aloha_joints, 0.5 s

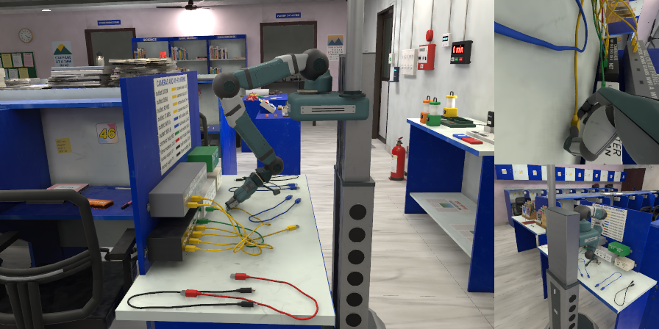R joints -21 94 121 -91 -59, 380 100 2, 64 -31 -71, 44 90 0, 6, tips 17 31 107, 18 61 108, 6 43 74. Torso joints 851. Base. Camera 170 1575 546, 9 -97 -24, -100 -9 -3
[-0.365, 1.648, 2.115, -1.591, -1.030, 0.06, 0.017, 0.031, 0.107, 0.018, 0.061, 0.108, 0.006, 0.043, 0.074, 0.851, 0.000, 0.000, 0.000]

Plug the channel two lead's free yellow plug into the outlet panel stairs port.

[-0.365, 1.648, 2.114, -1.590, -1.030, 0.00, 0.019, 0.044, 0.099, 0.021, 0.047, 0.100, 0.006, 0.043, 0.071, 0.851, 0.000, 0.000, 0.000]
